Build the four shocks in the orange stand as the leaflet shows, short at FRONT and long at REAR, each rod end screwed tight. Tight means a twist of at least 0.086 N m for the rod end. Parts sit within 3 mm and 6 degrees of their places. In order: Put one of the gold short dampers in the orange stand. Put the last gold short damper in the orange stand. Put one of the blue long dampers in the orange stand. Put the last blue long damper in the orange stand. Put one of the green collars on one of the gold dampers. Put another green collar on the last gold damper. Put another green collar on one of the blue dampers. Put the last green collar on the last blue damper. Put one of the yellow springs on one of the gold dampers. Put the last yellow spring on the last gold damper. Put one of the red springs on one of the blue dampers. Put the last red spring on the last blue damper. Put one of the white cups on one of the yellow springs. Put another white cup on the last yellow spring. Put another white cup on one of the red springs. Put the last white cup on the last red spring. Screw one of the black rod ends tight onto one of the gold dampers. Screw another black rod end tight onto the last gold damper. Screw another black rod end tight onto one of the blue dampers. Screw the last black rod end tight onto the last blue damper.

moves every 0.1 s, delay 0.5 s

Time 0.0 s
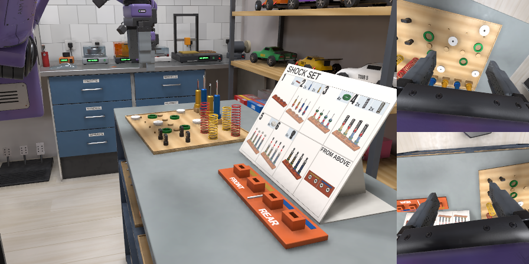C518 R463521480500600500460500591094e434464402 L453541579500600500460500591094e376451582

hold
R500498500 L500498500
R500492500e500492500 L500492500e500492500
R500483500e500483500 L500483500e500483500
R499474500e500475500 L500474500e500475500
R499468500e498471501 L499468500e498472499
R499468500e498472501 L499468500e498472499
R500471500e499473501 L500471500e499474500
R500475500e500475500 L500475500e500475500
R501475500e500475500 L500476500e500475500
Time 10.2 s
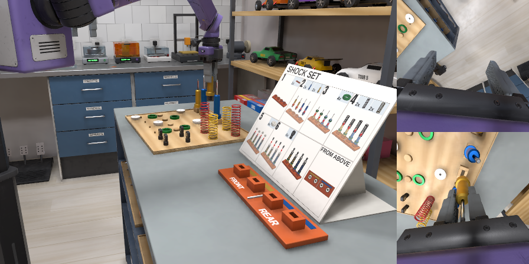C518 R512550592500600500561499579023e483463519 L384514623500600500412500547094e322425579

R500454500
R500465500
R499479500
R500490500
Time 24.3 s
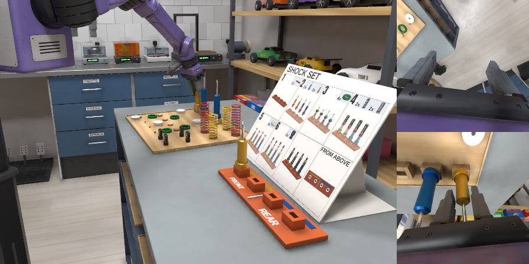C518 R501573621527594521439500580023e446476551 L384514623500600500412500547094e322425579

R500481500
R500470500
R500464499
R500455499
R500446499
R499438500
R500433499
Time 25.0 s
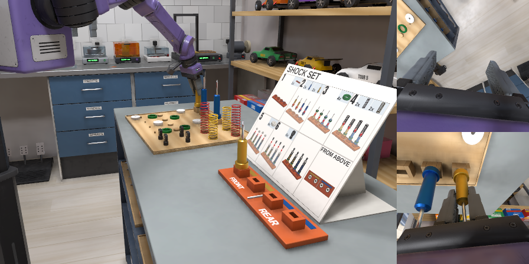C518 R501570621527594521439500579023e445473551 L384514623500600500412500547094e322425579

R502431495
R505434488
R513450471
R521468454
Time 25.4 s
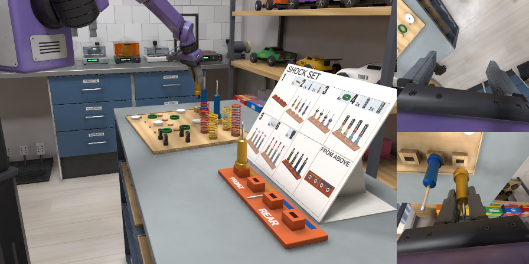C518 R501554621527594521439500579023e443461548 L384514623500600500412500547094e322425579

R527485441500501500500
R529494436
R528499434
R527500434499501500500
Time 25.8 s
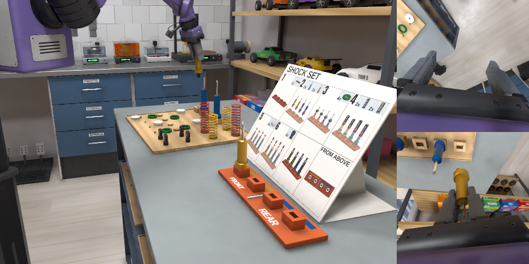C518 R501531619527594521439500579023e441448542 L384514623500600500412500547094e322425579

R525500434
R524500433499502500500
R522500433
R521500432
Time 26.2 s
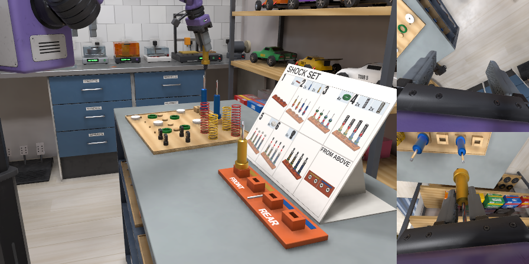C518 R511526599528594521440500580023e444436531 L384514623500600500412500547094e322425579

R520500432
R518500432
R517500431500501500500
R515499431
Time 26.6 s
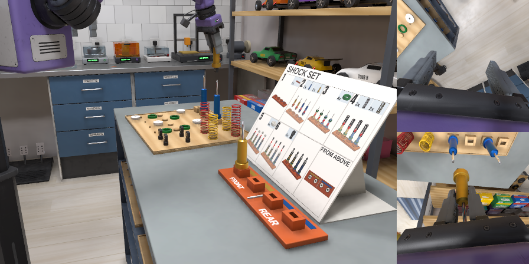C518 R520526576528594520441500581023e449429519 L384514623500600500412500547094e322425579

R514499431
R512499431499501500500
R511500430499502500500e503495463
R510500430e500496470
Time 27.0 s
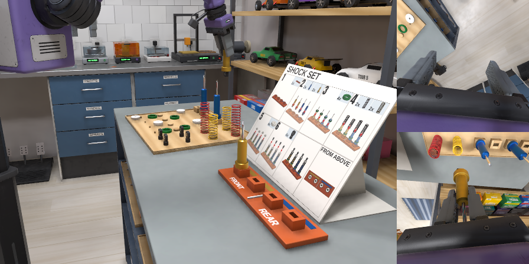C518 R527526553528594520441500581023e454424505 L384514623500600500412500547094e322425579

R509500429e497497481
R508499429e496498491
R506499429499501500500e497499496
R505498430e500500497
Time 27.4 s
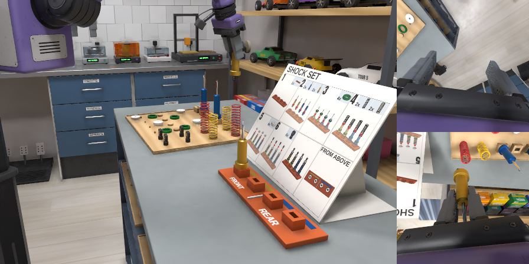C518 R531526529528594520442500581023e456421489 L384514623500600500412500547094e322425579

R504499430e503501495
R503499429500501500500e506503493
R501500429e508504492
R500500429500502500500e512506494
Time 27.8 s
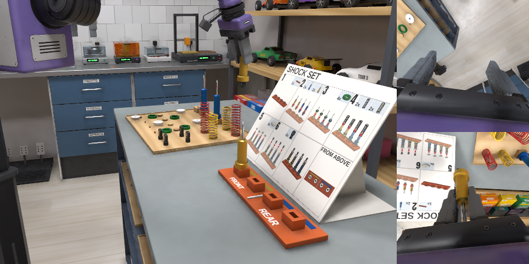C518 R534526504528594520443500582023e455420484 L384514623500600500412500547094e322425579

R499500429e515508496
R498500430e520511497
R498504432e524515496
R498511436e530520495
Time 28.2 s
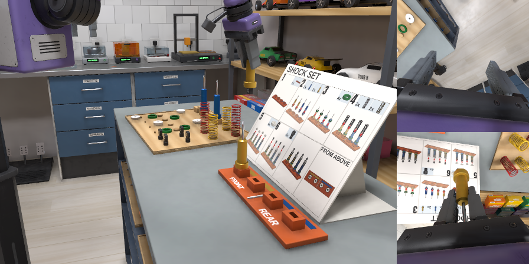C518 R536526480528594520444499583023e457421481 L384514623500600500412500547094e322425579

R499527453e535526498
R500542471499501499500e537530502
R500553487e537534505
R500556496e532532499
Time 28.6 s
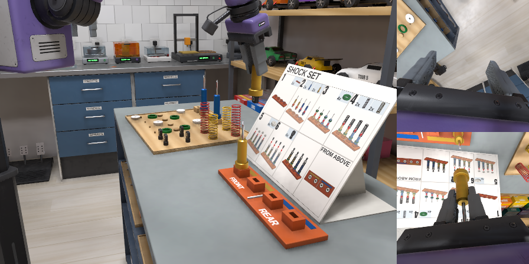C518 R535526456528594520445499583023e463424479 L384514623500600500412500547094e322425579

R499557500e527531492
R499556501e524531492
R498549501e520529492
R498539501
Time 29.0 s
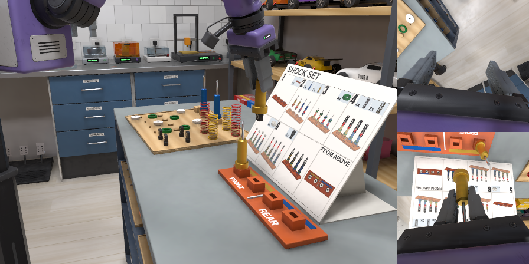C518 R535536440528594519445499584023e476434478 L384514623500600500412500547094e322425579

R499523502
hold
R499502501
hold
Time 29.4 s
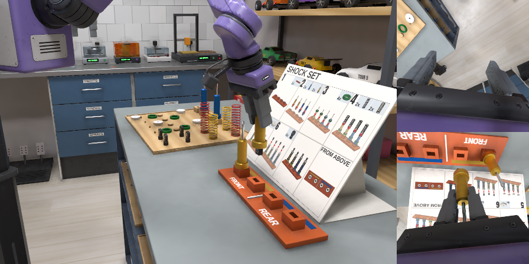C518 R535555439529594519445500584023e485445476 L384514623500600500412500547094e322425579

hold
hold
R500502501
R499504501
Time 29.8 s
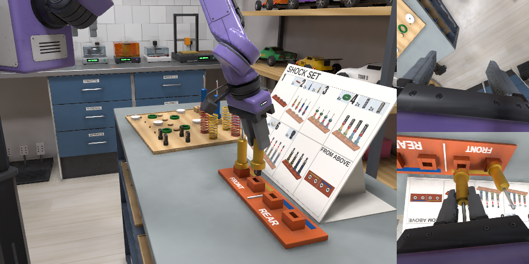C518 R535563439529594519445500584023e487449474 L384514623500600500412500547094e322425579

R498505502
R498506501
R499507501
R499507501
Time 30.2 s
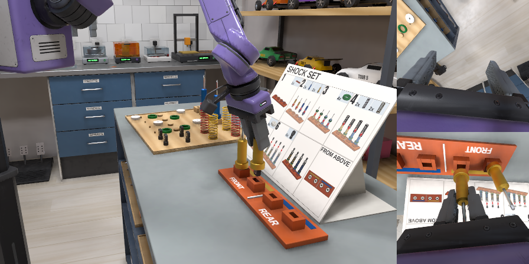C518 R535564439529594519445500584023e487449474 L384514623500600500412500547094e322425579

R500507501
R500506500
R500506500
R499506500
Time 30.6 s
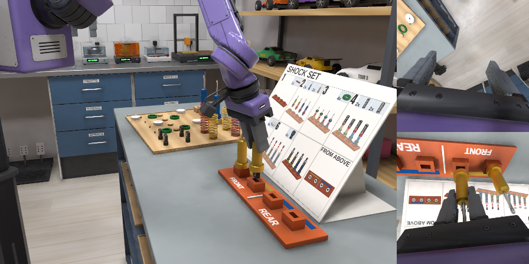C518 R535566440529594519445500584023e487450473 L384514623500600500412500547094e322425579

R499507500
R500507500
R500506500
R500505500
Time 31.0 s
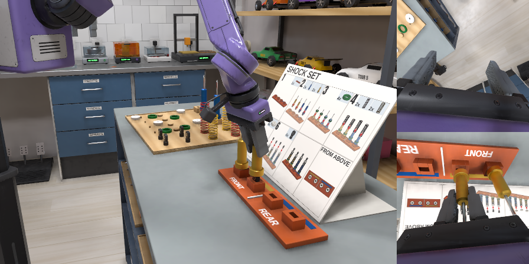C518 R535568440529594519445500584023e488451472 L384514623500600500412500547094e322425579

hold
hold
hold
R500500500500500500514
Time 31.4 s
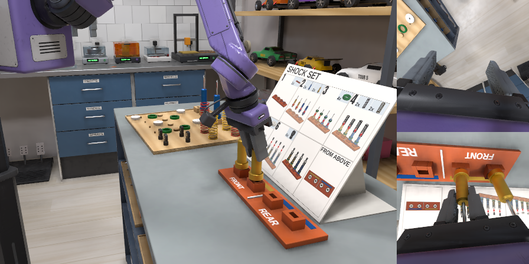C518 R535571440529594519445500584023e489453471 L384514623500600500412500547094e322425579

hold
hold
hold
hold
hold
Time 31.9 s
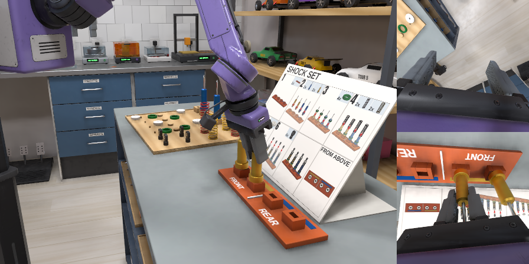C518 R535572440529594519445500584023e489453471 L384514623500600500412500547094e322425579

R499490500
R499479500
R500460500
R500447501
R499438505500499501500e481468529
R498438511500497501500e479470532
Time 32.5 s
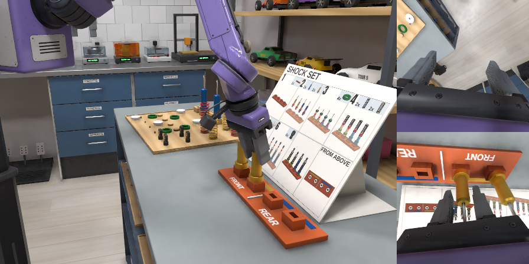C518 R535571440529594519445500584037e489453471 L384514623500600500412500547094e322425579

R496452528499492502500
R494469546498487503500
R492485561497483504500
R491493566497481504500
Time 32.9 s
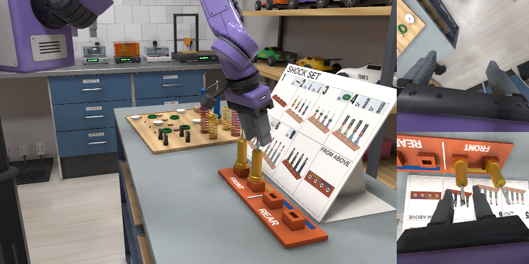C518 R535555440529594519445500584037e484444477 L384514623500600500412500547094e322425579

R491497568497480504500e483493540
R491498568497480504500e483496540
R491499567497480504500e481498539
R491498567497480503500e479499536
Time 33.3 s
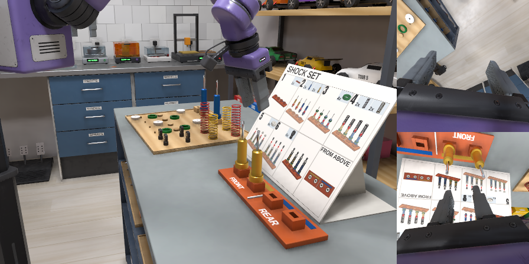C518 R533542453524595520435501576037e477436490 L384514623500600500412500547094e322425579

R491498567496480503500
R491497567496481503500
R491498566496481502500
R491498566496481502500e478504530
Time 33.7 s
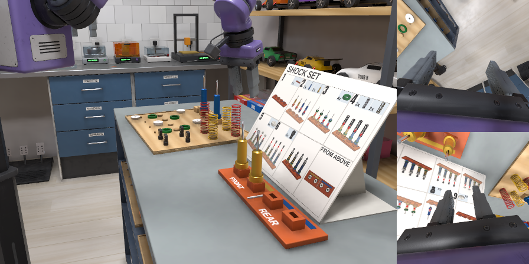C518 R530541476515597520420501559037e470433504 L384514623500600500412500547094e322425579

R492498566496481502500e479507530
R492498566496481502500e480509529
R492497566496481501500e481510526
R492497565496481501500e482511524
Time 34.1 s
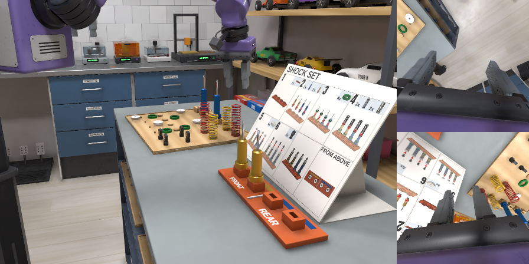C518 R527540500508598518408500539037e462434516 L384514623500600500412500547094e322425579

R492497565496481500500e483512522
R492497565496481500500e486514521
R493498565496481500500e488515520
R493498565495480500500
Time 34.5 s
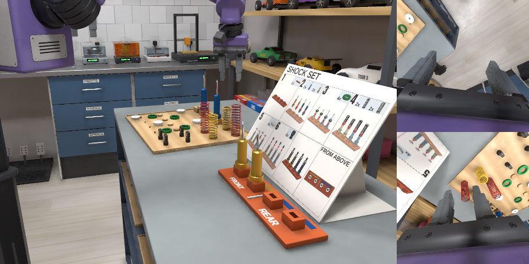C518 R524540522502599513401500517037e455437526 L384514623500600500412500547094e322425579

R493498566496481500500
R493499565496481499500
R493505561496482499500
R494513554497484498500e502528517
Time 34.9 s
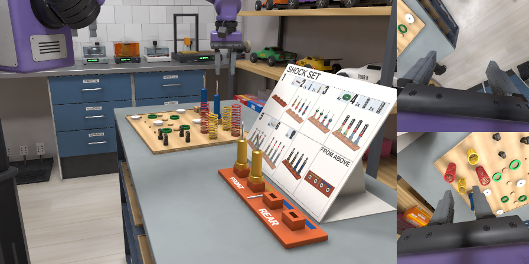C518 R521539545500600508400500494037e449441534 L384514623500600500412500547094e322425579

R496520538498489499500
R498523521
R500518507
hold
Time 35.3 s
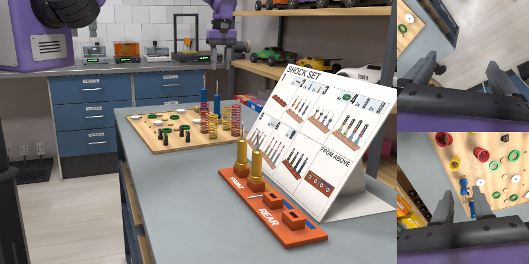C518 R519539567499600502404500472037e448448539 L384514623500600500412500547094e322425579

hold
hold
hold
R500508499
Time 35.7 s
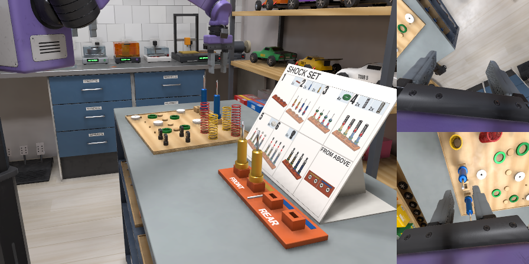C518 R518546578500600499407499463037e450456543 L384514623500600500412500547094e322425579

R499518499500499500500
R499533498
R500542499
R500546499e507527508
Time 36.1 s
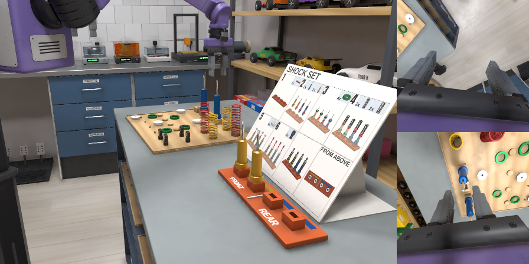C518 R518546577500600500407500463037e450456543 L384514623500600500412500547094e322425579

R500544500
R500534500
R500523500
R500511500
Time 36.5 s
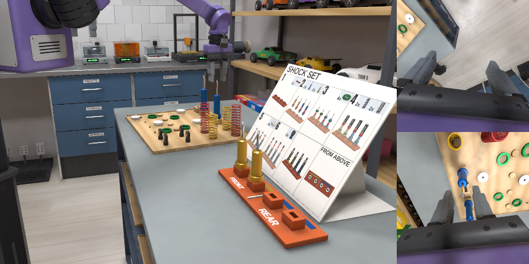C518 R518555577500600500408500462037e452460544 L384514623500600500412500547094e322425579

R500504500
hold
hold
R499500500500500500463
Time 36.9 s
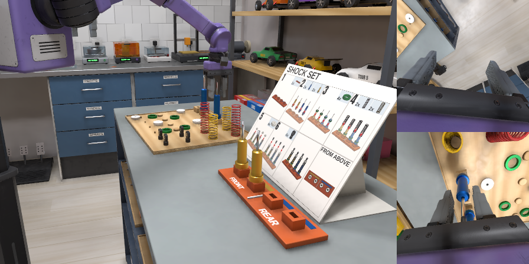C518 R518568577499600500408499462037e454468546 L384514623500600500412500547094e322425579

hold
hold
R500500500
hold
hold
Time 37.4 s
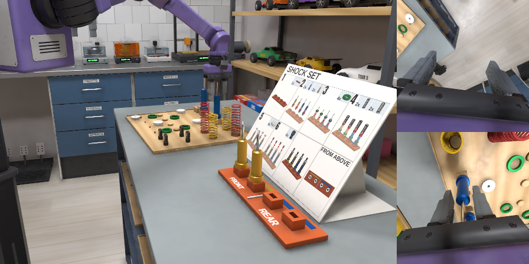C518 R518569577500600500408500462037e454469546 L384514623500600500412500547094e322425579

R500491500
R500482500
R500472500
R500465500
R500458499e490478496
R500451497
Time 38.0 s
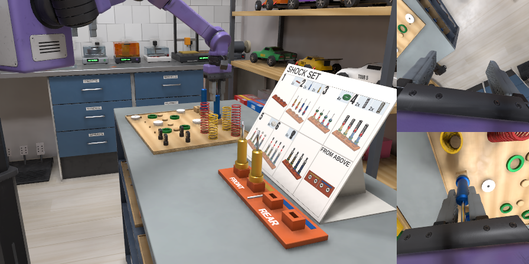C518 R518569577500600500408500462023e454469546 L384514623500600500412500547094e322425579

R501449486
R504450472500501500500
R506463454
R508476442e496472484
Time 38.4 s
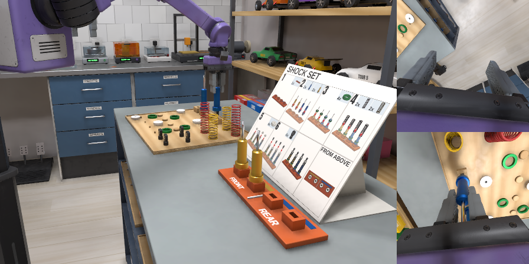C518 R518558577500600500408500462023e452462545 L384514623500600500412500547094e322425579

R509487434e500477484
R510490433499501500500e503480484
R510491432e506481482
R509491433e508483481
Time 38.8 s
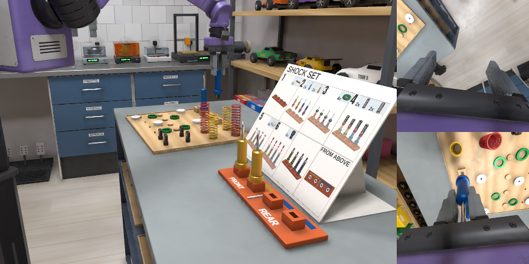C518 R519542569500600500407500462023e448450541 L384514623500600500412500547094e322425579

R509491433500501500500e510484481
R509491432e512486480
R509492432
R509492432499501500500
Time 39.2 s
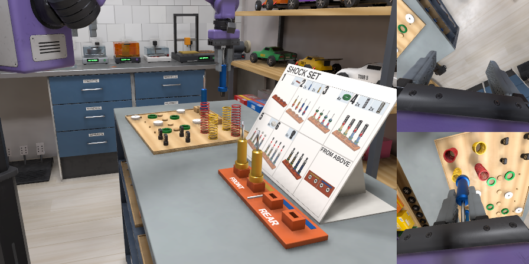C518 R522537547500600500407500463023e449442535 L384514623500600500412500547094e322425579

R509492433
R509491433499501500500e517492476
R509491434500501500500e518494475
R509491433e519495474
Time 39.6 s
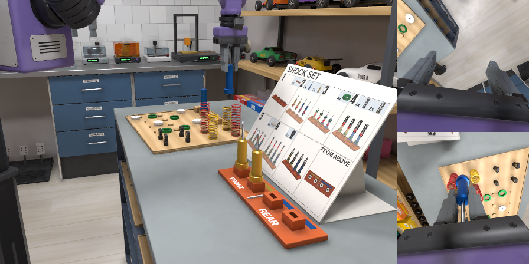C518 R526534523500600501407500464023e453437528 L384514623500600500412500547094e322425579

R509491433500501500500e520496472
R509491433499501500500
R509491433499501500500
R509491434
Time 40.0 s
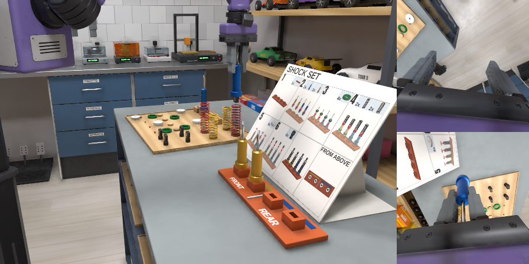C518 R529532500500600500406500465023e459434519 L384514623500600500412500547094e322425579

R509491433500501500500e520502465
R510491433e520505465
R510491433499501499500
R510492433499501499500
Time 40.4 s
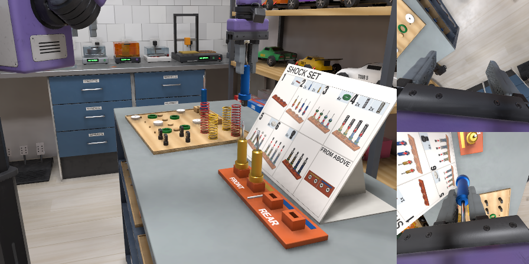C518 R532529477500600500406500466023e466432508 L384514623500600500412500547094e322425579

R509491433
R509492434500501500500
R509499436e517517460
R508509442e520525467
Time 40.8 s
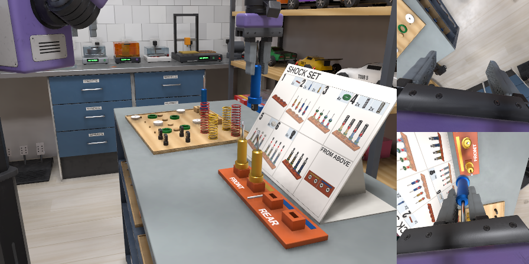C518 R536526454499600501406500467023e473433495 L384514623500600500412500547094e322425579

R506527460499501499500e521528480
R504541478e519528489
R502551493
R501554499
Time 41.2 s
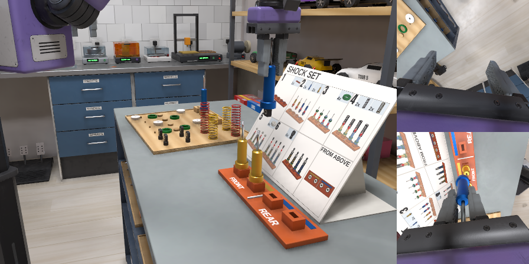C518 R539523431499600501405500468023e479437480 L384514623500600500412500547094e322425579

R500555501
R500553501
R500546501
R500536501
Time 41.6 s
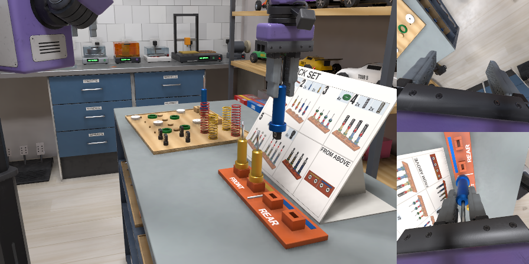C518 R540536420500600500405500469023e486447474 L384514623500600500412500547094e322425579

R500521501
hold
hold
hold
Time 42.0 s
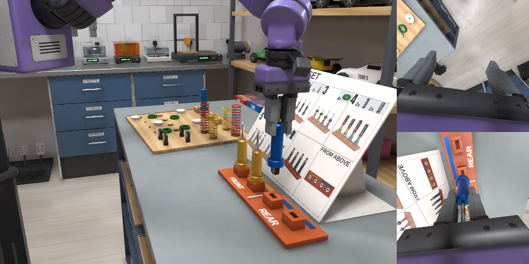C518 R540554420500600500405500469023e490455470 L384514623500600500412500547094e322425579

hold
R500500500
R499502500
R499504501
